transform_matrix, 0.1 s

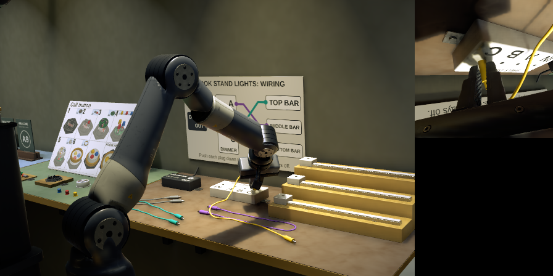R 650 2 54, 48 49 -72, -71 70 0, 10. Base. Camera -545 -829 497, 75 63 -20, 63 -77 -7
matrix: -0.507 -0.714 0.482 0.650 -0.518 0.700 0.492 0.002 -0.689 -0.001 -0.725 0.054; gripper: 0.010
base: 0.000 0.000 0.000

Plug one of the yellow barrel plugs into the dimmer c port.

matrix: -0.508 -0.715 0.480 0.650 -0.519 0.699 0.491 0.002 -0.687 0.000 -0.727 0.055; gripper: 0.000
